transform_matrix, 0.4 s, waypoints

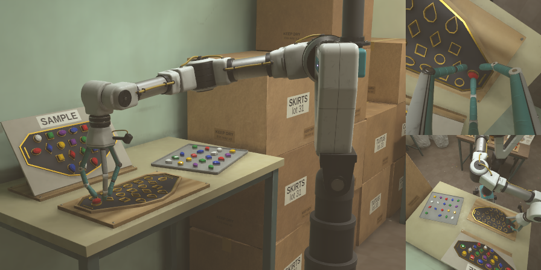R 653 -12 47, 1 1 -100, 53 85 1, 32, tips 0 -22 199, 20 11 199, -19 11 199. Base. Camera 156 1377 569, 14 -96 -23, -99 -15 0
matrix: -0.851 0.526 0.005 0.653 0.526 0.851 0.006 -0.012 -0.002 0.008 -1.000 0.047; gripper: 0.032; thumb: 0.000 -0.022 0.199; index: 0.020 0.011 0.199; middle: -0.019 0.011 0.199
base: 0.000 0.000 0.000

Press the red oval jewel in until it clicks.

matrix: -0.852 0.523 0.001 0.650 0.523 0.852 0.007 -0.011 0.003 0.007 -1.000 0.030; gripper: 0.033; thumb: 0.000 -0.023 0.199
base: 0.001 0.000 0.000
